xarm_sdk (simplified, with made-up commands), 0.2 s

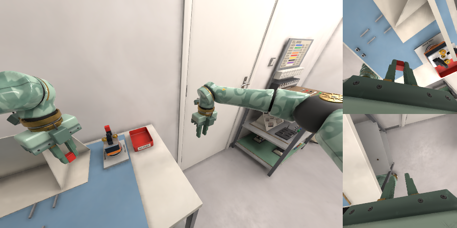R 582 -219 125, 0 0 -100, 36 -93 0, 27. L 456 272 201, 0 0 -100, 87 -49 -1, 19. Base. Head -8 31. Camera 175 -12 498, 85 -12 -52, -14 -99 0
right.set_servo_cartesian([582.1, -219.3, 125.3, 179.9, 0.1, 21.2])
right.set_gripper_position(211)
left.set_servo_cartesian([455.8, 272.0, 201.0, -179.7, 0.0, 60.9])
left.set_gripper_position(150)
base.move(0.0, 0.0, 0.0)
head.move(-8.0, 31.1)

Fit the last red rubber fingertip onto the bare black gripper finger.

right.set_servo_cartesian([582.1, -219.5, 125.2, 180.0, 0.1, 21.2])
left.set_servo_cartesian([486.8, 246.9, 200.1, -180.1, -0.1, 50.6])
left.set_gripper_position(72)
